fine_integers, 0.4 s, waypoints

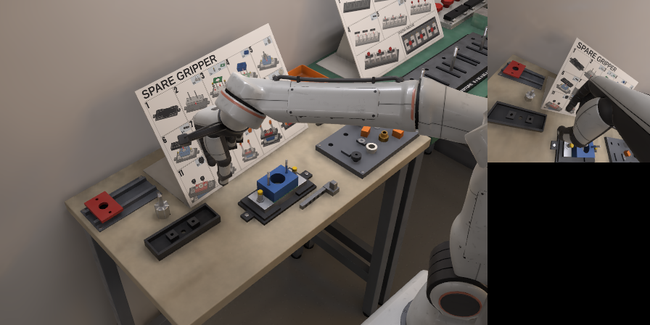R 551 197 149, 0 -1 -100, 96 -28 1, 26, tips 21 32 177, 22 97 178, 9 61 105, -14 57 94, -30 56 85. Base. Camera -169 690 942, 58 -46 -67, -65 -76 -4
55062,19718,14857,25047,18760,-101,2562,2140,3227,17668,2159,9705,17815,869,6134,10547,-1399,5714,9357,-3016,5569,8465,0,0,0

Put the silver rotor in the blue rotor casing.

58153,23493,15293,25855,17717,-31,1032,2143,3987,17571,2177,8605,17727,857,6157,10563,-1407,5714,9375,-2998,5567,8426,25,-11,0
